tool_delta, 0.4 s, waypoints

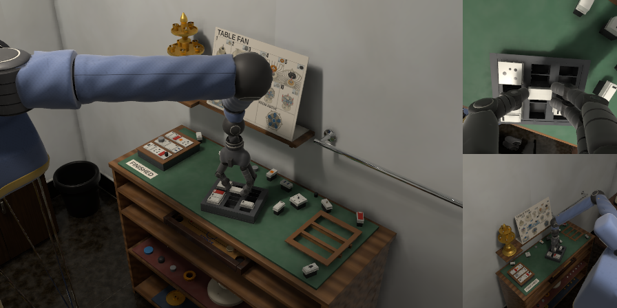R 6 1160 1489, 3 100 -1, 93 -3 -36, 39, tips 0 -31 176, 15 30 178, -15 30 178. Base. Camera 1238, -1 56 83, 100 1 0

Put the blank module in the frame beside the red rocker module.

R500500500500500500508t500495500i500504500m500505500 B500500500
